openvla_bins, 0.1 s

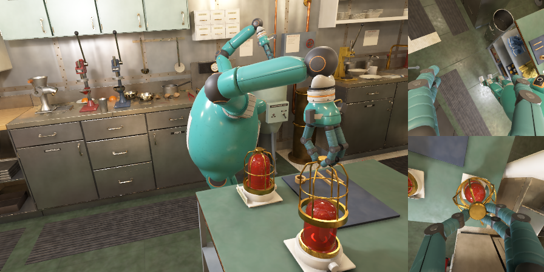R 296 57 655, 13 96 27, 47 18 -87, 20, tips 0 -18 145, 12 23 147, -12 16 146. L 430 -495 1665, 39 92 6, -30 19 -93, 126, tips 0 75 145, 12 -74 147, -12 -74 147. Base. Camera 617, -6 -93 -37

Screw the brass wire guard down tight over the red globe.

130 143 129 134 127 129 11 128 128 128 128 128 128 128 128 128 128 128 128 128 128 128 255 128 128 128 128 128 128 128 128 128 128 128 128
